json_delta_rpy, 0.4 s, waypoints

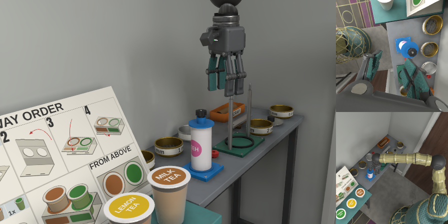R 688 84 263, 0 0 -100, 97 -25 0, 60. Camera 167 715 462, 73 -61 -31, -65 -76 -4

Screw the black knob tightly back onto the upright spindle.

{"arm": {"position": {"x": -46.2, "y": -7.3, "z": 1.9}, "rotation": {"roll": -0.2, "pitch": 0.5, "yaw": 6.0}}}
